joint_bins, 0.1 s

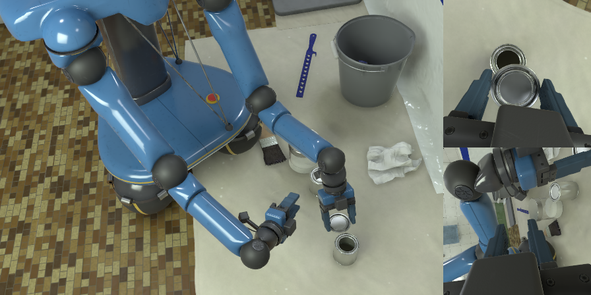R joints -7 45 41 71 -102 -19, 596 56 320, -34 89 -30, 28 -20 -94, 30. L joints -1 26 74 8 -77 -21, 675 170 178, 38 -15 -91, -37 -93 -1, 68. Torso joints 12. Camera 1142 -444 1576, -53 29 -80, 60 79 -11

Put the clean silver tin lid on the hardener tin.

128 128 128 128 128 128 81 127 137 109 123 134 141 159 128
